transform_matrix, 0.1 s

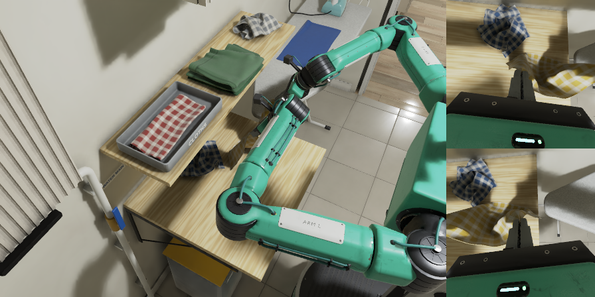R 598 -228 216, 56 8 -82, 14 -99 0, 2. L 600 -40 216, 56 -7 -82, -14 -99 0, 2. Base. Camera 285 716 1110, 32 -55 -77, -87 -50 -1
right matrix: 0.815 0.136 0.563 0.598 0.110 -0.991 0.080 -0.228 0.569 -0.003 -0.823 0.216; gripper: 0.002
left matrix: 0.817 -0.137 0.561 0.600 -0.115 -0.991 -0.074 -0.040 0.566 -0.004 -0.825 0.216; gripper: 0.002
base: 0.000 0.000 0.000

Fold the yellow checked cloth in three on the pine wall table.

right matrix: 0.821 0.134 0.554 0.604 0.110 -0.991 0.076 -0.224 0.560 -0.002 -0.829 0.243; gripper: 0.000
left matrix: 0.828 -0.137 0.544 0.605 -0.115 -0.991 -0.074 -0.036 0.549 -0.002 -0.836 0.244; gripper: 0.000
